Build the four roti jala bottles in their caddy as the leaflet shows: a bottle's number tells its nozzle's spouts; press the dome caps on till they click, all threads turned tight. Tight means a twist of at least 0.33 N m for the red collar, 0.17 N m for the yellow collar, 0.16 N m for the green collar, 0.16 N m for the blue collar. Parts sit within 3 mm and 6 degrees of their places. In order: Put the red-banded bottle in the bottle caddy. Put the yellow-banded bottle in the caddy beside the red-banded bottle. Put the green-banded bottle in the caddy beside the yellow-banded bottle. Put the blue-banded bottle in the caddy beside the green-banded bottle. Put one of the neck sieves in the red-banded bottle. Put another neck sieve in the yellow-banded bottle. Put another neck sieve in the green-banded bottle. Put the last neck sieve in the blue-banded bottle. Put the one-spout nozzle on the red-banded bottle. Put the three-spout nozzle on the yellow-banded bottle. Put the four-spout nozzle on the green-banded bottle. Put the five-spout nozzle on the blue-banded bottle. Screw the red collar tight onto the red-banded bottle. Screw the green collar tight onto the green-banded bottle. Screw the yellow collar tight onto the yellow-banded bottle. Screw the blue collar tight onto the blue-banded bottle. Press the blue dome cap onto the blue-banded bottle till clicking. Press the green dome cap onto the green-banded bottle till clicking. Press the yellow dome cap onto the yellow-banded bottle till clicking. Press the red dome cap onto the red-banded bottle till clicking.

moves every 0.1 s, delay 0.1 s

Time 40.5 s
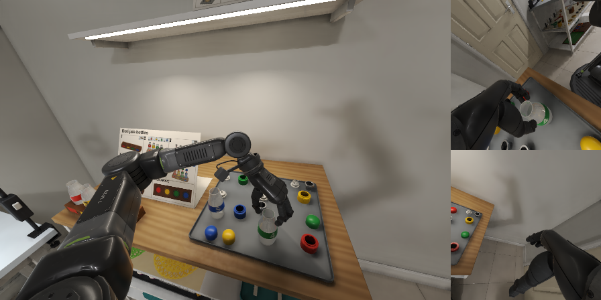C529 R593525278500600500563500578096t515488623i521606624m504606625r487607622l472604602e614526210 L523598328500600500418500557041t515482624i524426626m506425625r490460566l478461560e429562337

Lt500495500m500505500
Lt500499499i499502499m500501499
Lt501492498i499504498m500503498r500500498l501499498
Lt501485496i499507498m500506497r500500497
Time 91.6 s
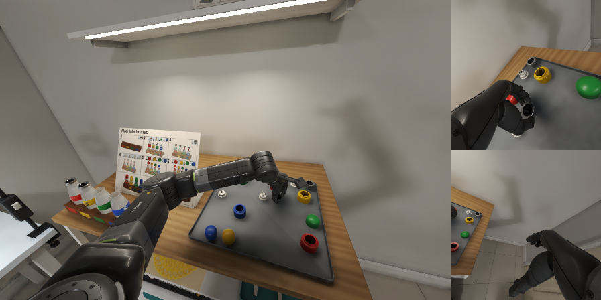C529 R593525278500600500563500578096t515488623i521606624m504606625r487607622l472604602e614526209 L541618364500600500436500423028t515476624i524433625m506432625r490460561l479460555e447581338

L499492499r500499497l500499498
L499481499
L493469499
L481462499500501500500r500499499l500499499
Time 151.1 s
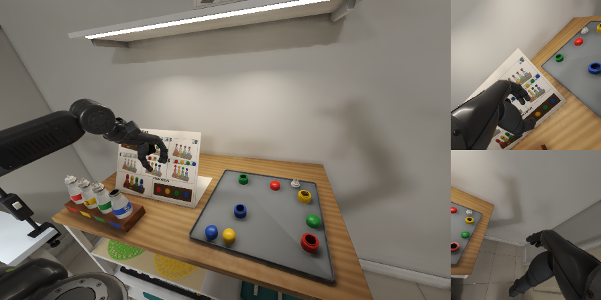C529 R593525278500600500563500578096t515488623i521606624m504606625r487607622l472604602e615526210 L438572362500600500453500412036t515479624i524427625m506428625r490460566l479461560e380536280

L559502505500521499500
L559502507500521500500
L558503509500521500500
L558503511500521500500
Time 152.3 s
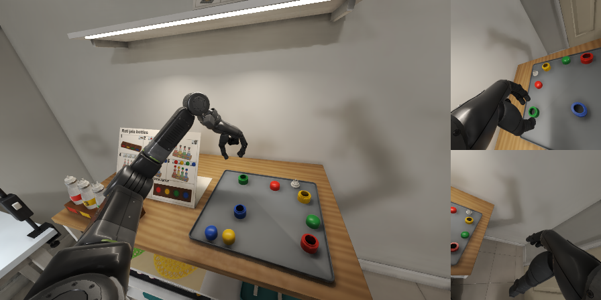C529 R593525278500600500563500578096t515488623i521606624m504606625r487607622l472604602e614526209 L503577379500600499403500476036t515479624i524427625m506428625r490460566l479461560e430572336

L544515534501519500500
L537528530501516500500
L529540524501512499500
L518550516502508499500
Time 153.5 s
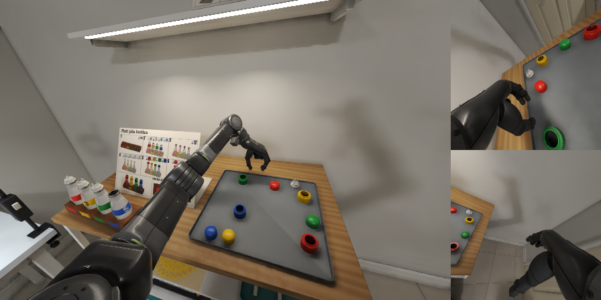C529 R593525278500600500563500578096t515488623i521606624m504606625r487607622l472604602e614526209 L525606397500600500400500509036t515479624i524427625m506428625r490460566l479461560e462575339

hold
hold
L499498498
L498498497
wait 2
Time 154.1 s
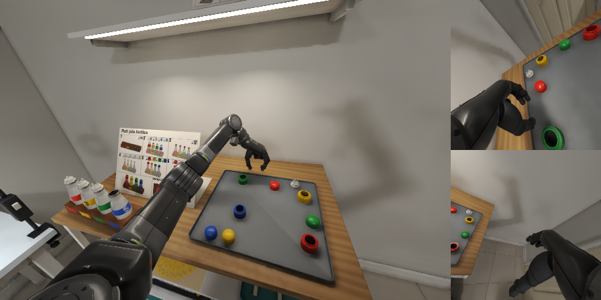C529 R593525278500600500563500578096t515488623i521606624m504606625r487607622l472604602e614526209 L525606397500600500400500509036t515479624i524427625m506428625r490460566l479461560e462575339

hold
B500499500
B503492500
B509480500
B515465499
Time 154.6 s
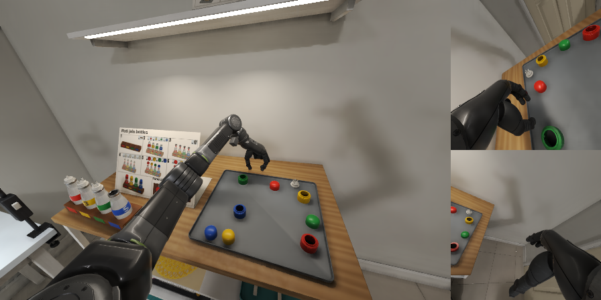C529 R593525278500600500563500578096t515488623i521606624m504606625r487607622l472604602e615526209 L525606397500600499400500509036t515479624i524427625m506428625r490460566l479461560e462575339

B519454499
B522446499
B523444499
B522447499
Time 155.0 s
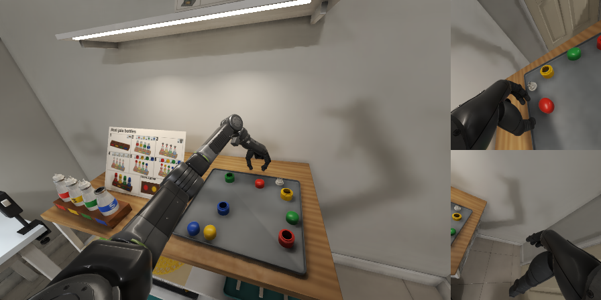C529 R594525278500600500563500578096t515488623i521606624m504606625r487607622l472604602e615526208 L526606397500600500400500509036t515479624i524427625m506428625r490460566l479461560e462575339

B519454499
B515465499
B508480499
hold
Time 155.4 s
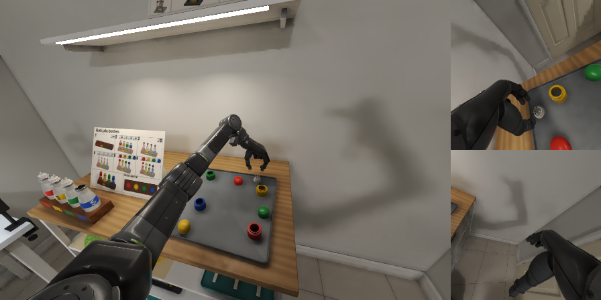C529 R592525278500600500563500578096t515488623i521606624m504606625r487607622l472604602e612526210 L524606397499600500400499509036t515479624i524427625m506428625r490460566l479461560e460575340

hold
hold
hold
hold
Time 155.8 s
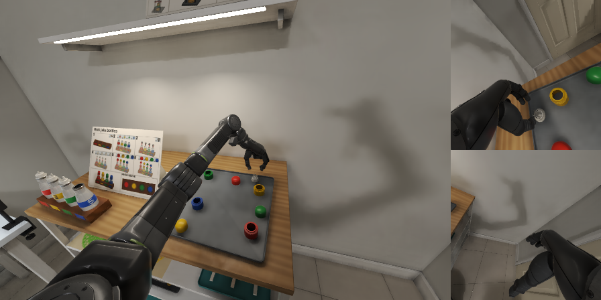C529 R592525278501600500563500578096t515488623i521606624m504606625r487607622l472604602e615525209 L524606397500600500400500509036t515479624i524427625m506428625r490460566l479461560e462575339

hold
hold
hold
hold
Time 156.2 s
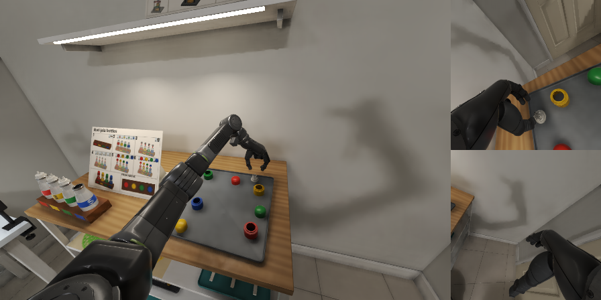C529 R593525278500600500563500578096t515488623i521606624m504606625r487607622l472604602e614526209 L525606397500600500400500509036t515479624i524427625m506428625r490460566l479461560e461575339

hold
hold
L500487499500499500500
L500477499500496500500
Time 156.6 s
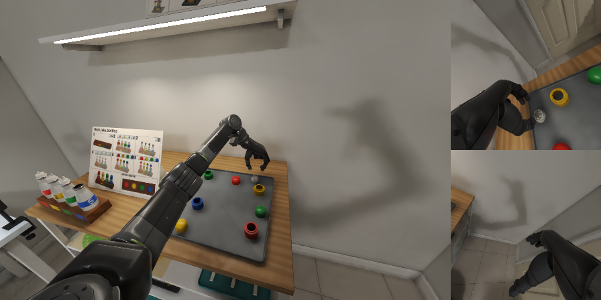C529 R593525278500600500563500578096t515488623i521606624m504606625r487607622l472604602e614526209 L525606397500600500400500509036t515479624i524427625m506428625r490460566l479461560e461575339

L500475498500490500500
L500484498500484500500
L499493499500480500500
L499496500501479500500
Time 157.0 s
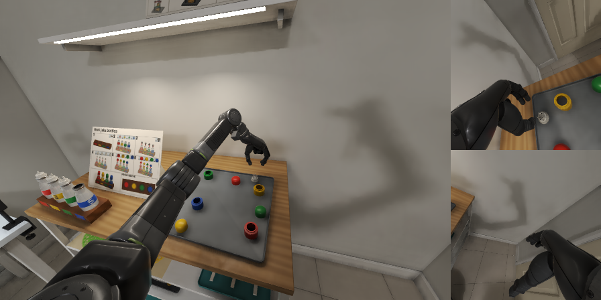C529 R593525278500600500563500578096t515488623i521606624m504606625r487607622l472604602e614526209 L525599397500600499400500498036t515479624i524427625m506428625r490460566l479461560e459574340

L499498499500479500500
L500498499500479500500
L500499499500479500500
L500499499501479500500
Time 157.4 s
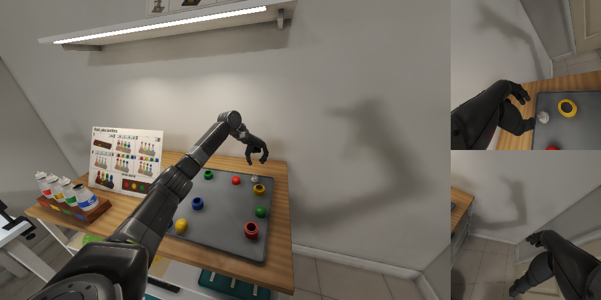C529 R593525278500600500563500578096t515488623i521606624m504606625r487607622l472604602e614526209 L524598397500600499404500471036t515479624i524427625m506428625r490460566l479461560e453578339

L499499498501479500500
L499498499500478500500
L500499499500478500500
L500498499500479500500
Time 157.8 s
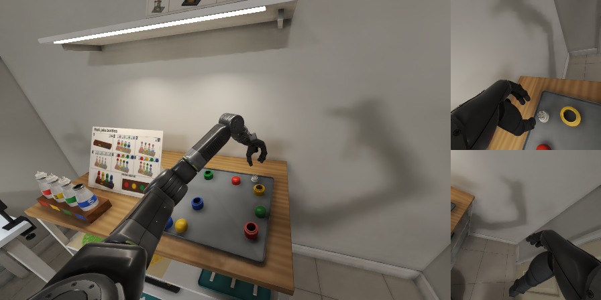C529 R593525278500600500563500578096t515488623i521606624m504606625r487607622l472604602e614526209 L524599397500600500416500445036t515479624i524427625m506428625r490460566l479461560e449580338

L500499499500479500500
L499499499500479500500
L500499499500479500500e502499500
L500499498500479500500
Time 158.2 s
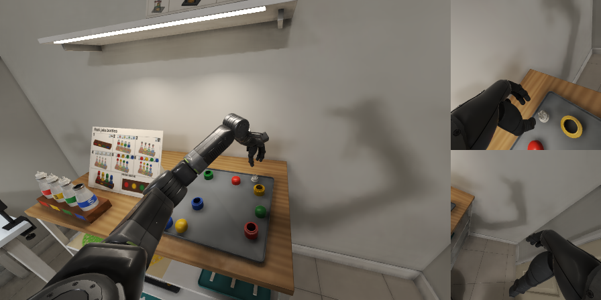C529 R593525278500600500563500578096t515488623i521606624m504606625r487607622l472604602e614526209 L524599397500600500435500424036t515479624i524427625m506428625r490460566l479461560e449581338

L500498499500479500500
L500498498500479500500
L500498499501479500500
L500498499501479500500
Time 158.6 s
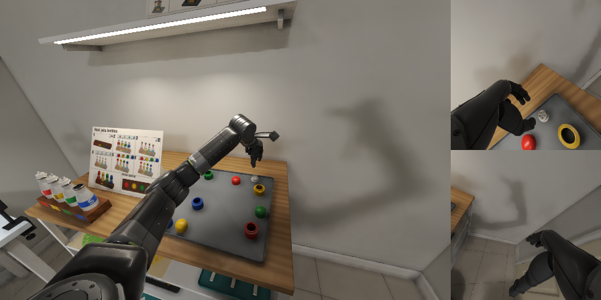C529 R593525278500600500563500578096t515488623i521606624m504606625r487607622l472604602e614526209 L524599397500600499459500409036t515479624i524427625m506428625r490460566l479461560e451581338

L499498499500479500500
L500498499500479500500
L499499499500478501500
L500499499500479501500
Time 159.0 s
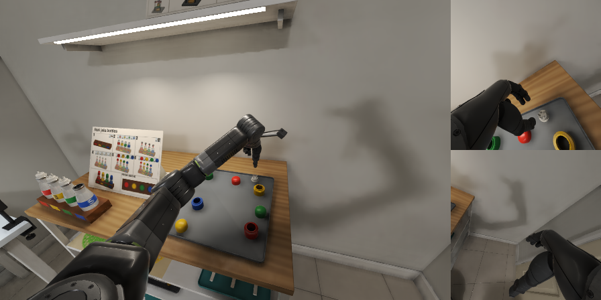C529 R593525278500600500563500578096t515488623i521606624m504606625r487607622l472604602e614526209 L524599397501600500486500401036t515479624i524427625m506428625r490460566l479461560e455581338

L499499499500479501500
L500498499500479500500
L499499499500479500500
L500499499500479500500
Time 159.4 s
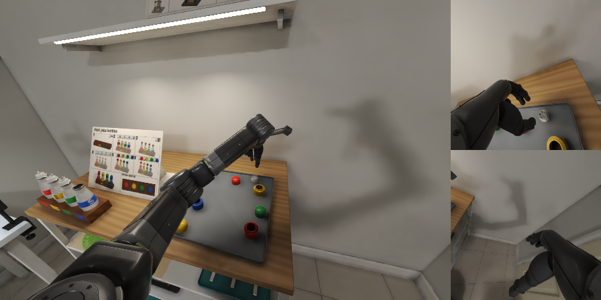C529 R593525278500600500563500578096t515488623i521606624m504606625r487607622l472604602e614526209 L524599397500600500514500401036t515479624i524427625m506428625r490460566l479461560e462580338

L500499499500479500500
L500498499500479500500e520492499
L499498499501479501500
L499498499501479501500
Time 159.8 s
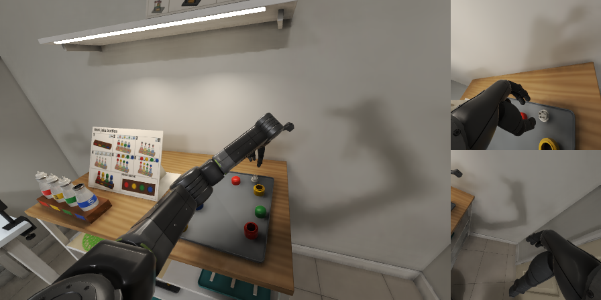C529 R593525278500600500563500578096t515488623i521606624m504606625r487607622l472604602e614526209 L524599397501600499541499409036t515479624i524427625m506428625r490460566l479461560e469578338

L499498500500479500500
L499499499500479500500
L500499499500479500500e520484497
L500499499500479500500e516475499
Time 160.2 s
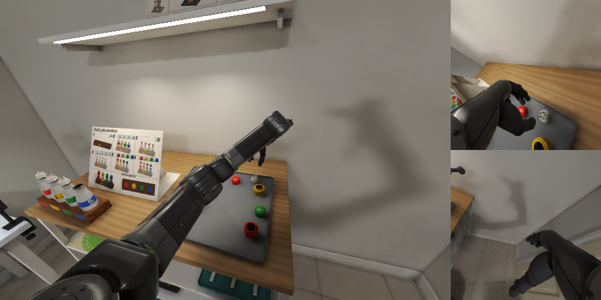C529 R593525278500600500563500578096t515488623i521606624m504606625r487607622l472604602e614526209 L523598398500600500564499423036t515479624i524427625m506428625r490460566l479461560e477575337

L499498500500479500500e515469499
L498500499500479500500e518474497
L498511499500481500500
L499522499500483500500
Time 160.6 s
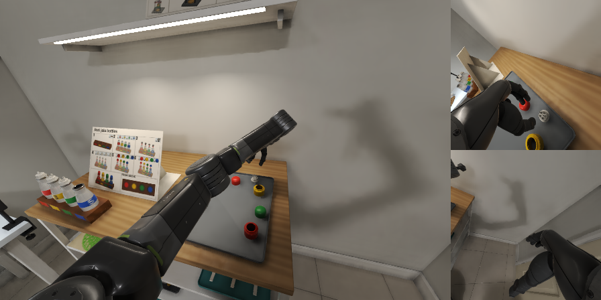C529 R593525278500600500563500578096t515488623i521606624m504606625r487607622l472604602e614526209 L523599398500600500583500444036t515479624i524427625m506428625r490460566l479461560e483566336

L499528499500489500500
L500525499
L499515499
L499506499
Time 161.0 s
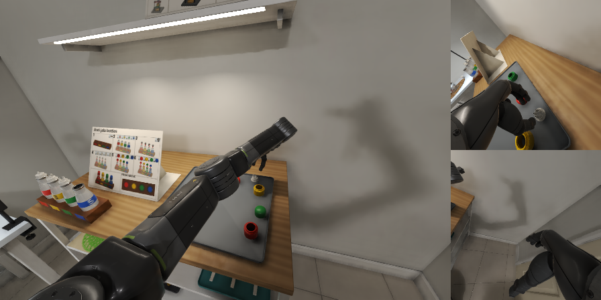C529 R593525278500600500563500578096t515488623i521606624m504606625r487607622l472604602e614526209 L523608398500600500591500459036t515479624i524427625m506428625r490460566l479461560e488568334

hold
hold
hold
L500510499
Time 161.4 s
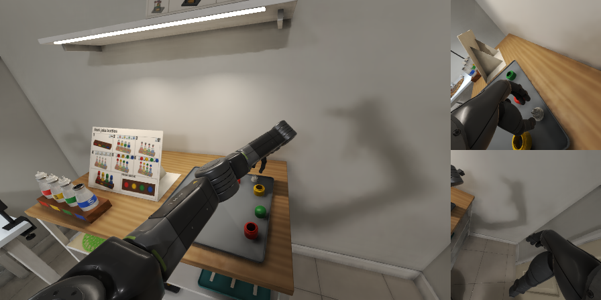C529 R593525278500600500563500578096t515488623i521606624m504606625r487607622l472604602e614526209 L523610398500600500591500458036t515479624i524427625m506428625r490460566l479461560e488569334

L500521499
L500529498
L499527499
L499517499
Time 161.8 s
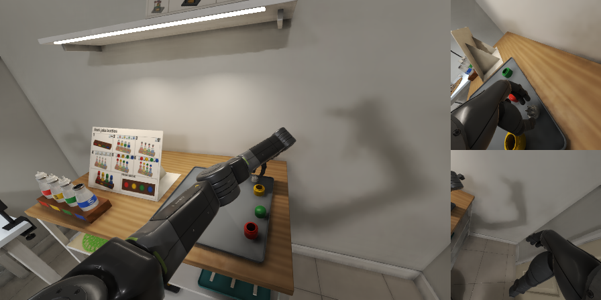C529 R593525278500600500563500578096t515488623i521606624m504606625r487607622l472604602e614526209 L523618398500600500591500458036t515479624i524427625m506428625r490460566l479461560e489572333

L499507499
hold
Lt500497500i500502500m500502500
Lt500491500i500507500m500508500
Lt500498500i500503501m500502501
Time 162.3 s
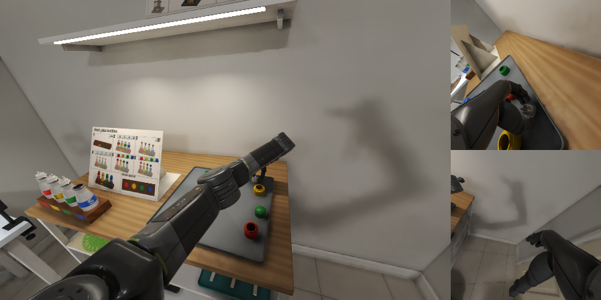C529 R593525278500600500563500578096t515488623i521606624m504606625r487607622l472604602e614526209 L523621398500600500591500458035t515478624i524428625m506428625r490460566l479461560e489574332

Lt500494499i500502500m500502500r500500499l500500499
Lt501493498i499502499m500502499r500500498l500500498
Lt501492499i499503499m500504499r500500497l500500497
Lm500503499
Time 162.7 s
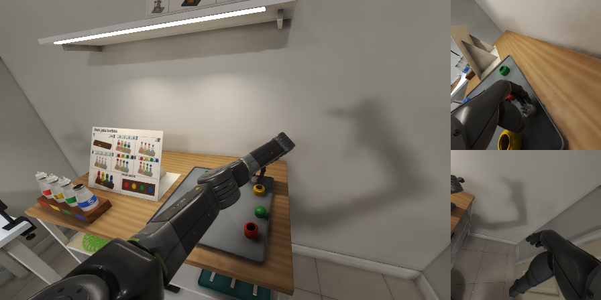C529 R593525278500600500563500578096t515488623i521606624m504606625r487607622l472604602e614526209 L523621398500600500591500458025t515472624i524432625m506432625r490460565l479461559e489574332

Lt500494499i500502500m500504499r500499498l501500498
Lt500492498i500503500m500505499r500499498l501499498
Lt500491497i500504499m500506498r500500497l501499498
L499493499t501490497i500505499m500507498r500500497l500500498
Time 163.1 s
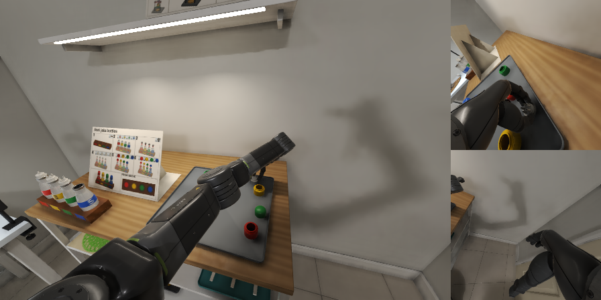C529 R593525278500600500563500578096t515488623i521606624m504606625r487607622l472604602e614526209 L523621398500600500591500458023t515471624i523433625m506432625r490459562l479460556e489574332

L499482499l500500498
L499470497500503500500m499508498r500499497l500500498
L498463494500508500500l500499498e481489509
L496468490500514500500t501490497e471494512
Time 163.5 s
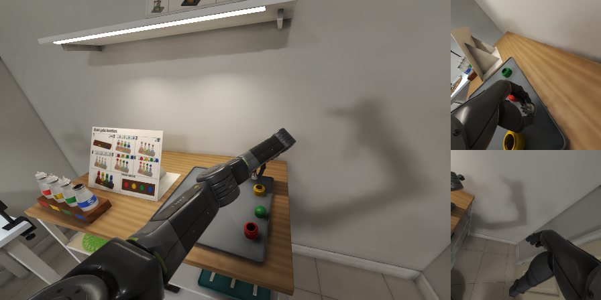C529 R593525278500600500563500578096t515488623i521606624m504606625r487607622l472604602e614526209 L523616397500600500590500457022t515470624i524434625m506432626r490459558l479460553e488572333

L495478488500519500500m500507497r500499499l500499499e466499513
L495488486500521500500t501488497i499505499m500508497e465505510
L495493486500522500500t501486496i499506498m500509496r500499499
L496493486500521500500t501488497i499505499m500508497
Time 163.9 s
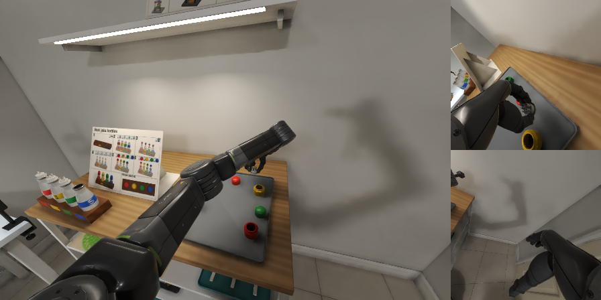C529 R593525278500600500563500578096t515488623i521606624m504606625r487607622l472604602e614526209 L522607394500600500579500439021t515470624i524434625m506432626r490458557l478458551e476572338

L496493486499521500500t501490498i499504499
L496492486499521500500
L495492486499522500500
L495492486500522500500
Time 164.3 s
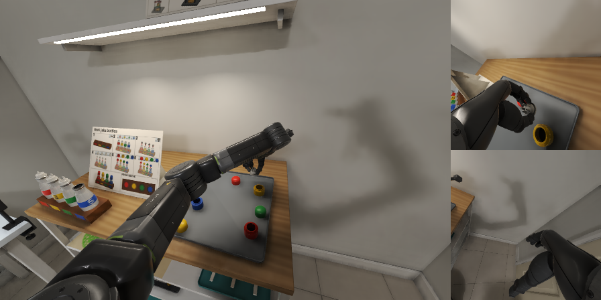C529 R593525278500600500563500578096t515488623i521606624m504606625r487607622l472604602e614526209 L521604389500600500559500419021t515470624i523435625m506433626r490457556l478458551e464573340

L496492486500522500500
L496493486500521500500e475497501
L496493486500521500500
L496492486500521500500
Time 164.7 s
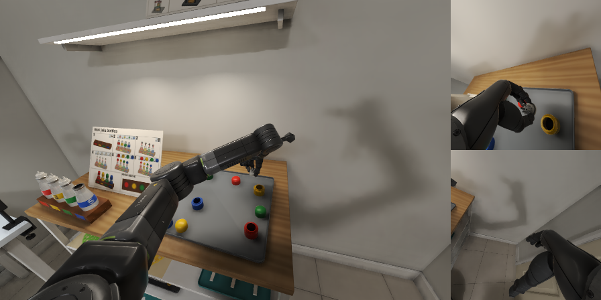C529 R593525278500600500563500578096t515488623i521606624m504606625r487607622l472604602e614526209 L520602384500600500533500406021t515470624i523435625m506433626r490457556l478458551e454574340

L496492486499522500500
L496492486499522500500
L496492486500522500500
L496492486500521499500
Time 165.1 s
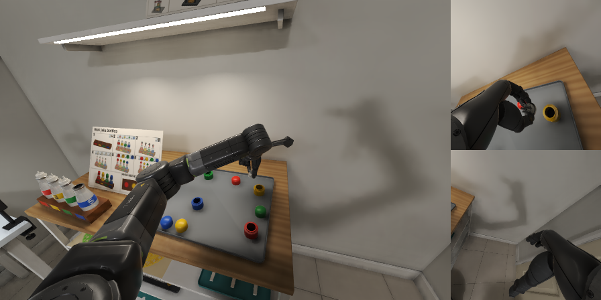C529 R593525278500600500563500578096t515488623i521606624m504606625r487607622l472604602e614526209 L518599379499600500505500400021t515470624i523435625m506433626r490457556l478458551e445573340

L495492486500521499500
L496492486499521500500
L496492486500522500500
L497492486500522500500
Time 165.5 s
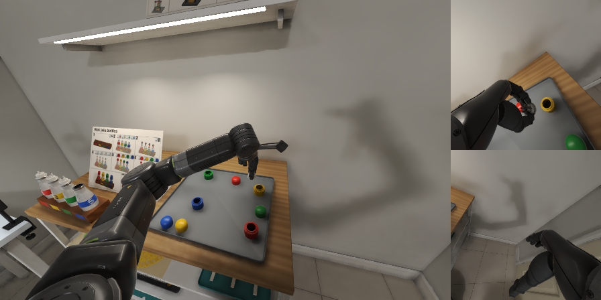C529 R593525278500600500563500578096t515488623i521606624m504606625r487607622l472604602e614526209 L517597374500600500477500403021t515470624i523435625m506433626r490457556l478458551e436572338

L495493486500522500500e479493495
L496492486500522500500
L496492486500521500500
L496492486499521499500
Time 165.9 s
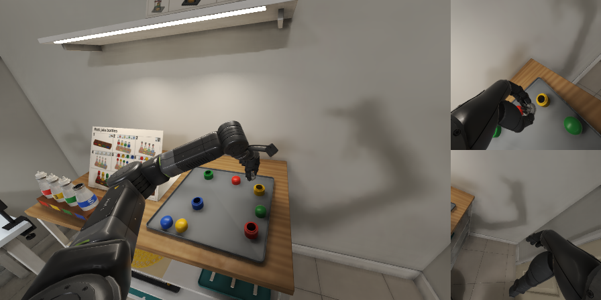C529 R593525278500600500563500578096t515488623i521606624m504606625r487607622l472604602e614526210 L515594369500600500450500413021t515470624i523435625m506433626r490457556l478458551e428570336

L496492486499521500500
L496492486500522500500t501489497
L496492486500522500500
L496492486500522500500
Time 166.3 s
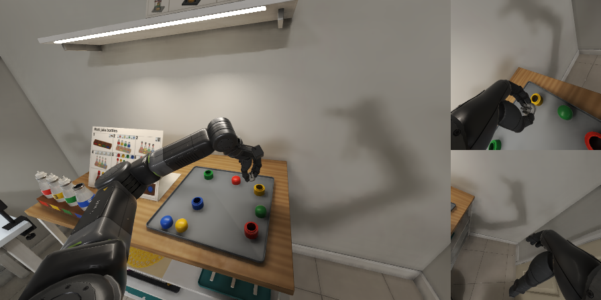C529 R593525278500600500563500578096t515488623i521606624m504606625r487607622l472604602e614526210 L514591364500600500428500431021t515470624i523435625m506433626r490457556l478458551e423569334

L496492486499521500500
L496493486500521500500
L496493486500521500500
L496493486500522500500
